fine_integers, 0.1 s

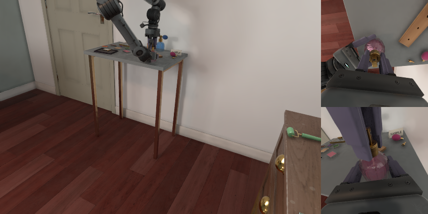R 447 159 837, 24 93 -26, 97 -25 0, 72. L 446 152 896, 0 0 -100, 73 69 0, 30. Base. Camera 397 -1390 1245, 8 88 -46, 100 -6 6
44663,15868,83720,-16088,-12481,-12363,7225,44576,15185,89563,12442,28823,-66,3025,0,0,0

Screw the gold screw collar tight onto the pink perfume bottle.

44610,15871,83710,-16064,-12444,-12347,6600,44523,15257,89469,17798,25874,-75,2218,0,-2,1
